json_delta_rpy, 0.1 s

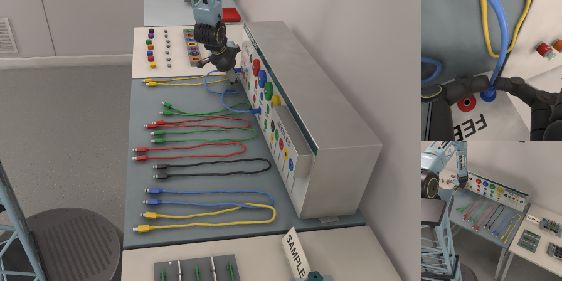R 829 2 893, 58 26 -78, 26 85 47, 3, tips 0 -15 156, 30 115 165, 0 11 159, -30 116 164. Camera 34 -1026 1566, 44 65 -62, 84 -55 3

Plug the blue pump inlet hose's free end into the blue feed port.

{"arm": {"position": {"x": 3.4, "y": -1.7, "z": 0.6}, "grip": 0.00, "index": {"index_x": 0.0, "index_y": -3.3, "index_z": 1.2}, "ring": {"ring_x": 0.0, "ring_y": -2.3, "ring_z": 0.5}}}
